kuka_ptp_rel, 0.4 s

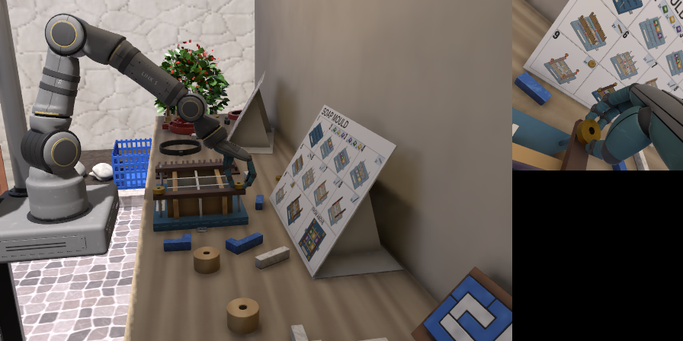R joints -45 11 -53 121 4 16 9, 494 -46 99, 0 0 -100, 96 -29 0, 17, tips 4 25 103, 22 54 105, 4 55 105. Torso joints 535. Base. Camera 349 -1107 490, 17 93 -32, 98 -17 0

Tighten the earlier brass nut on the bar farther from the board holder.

PTP_REL {A1 -0.75, A2 -0.09, A3 -0.72, A4 0.54, A5 -1.36, A6 -0.48, A7 2.05}
GRIP(2.2)
SET_thumb({thumb_x 2.7, thumb_y -3.0, thumb_z 1.1})
SET_index({index_x -0.4, index_y 1.3, index_z -0.2})
SET_middle({middle_x 0.5, middle_y 2.2, middle_z 1.3})
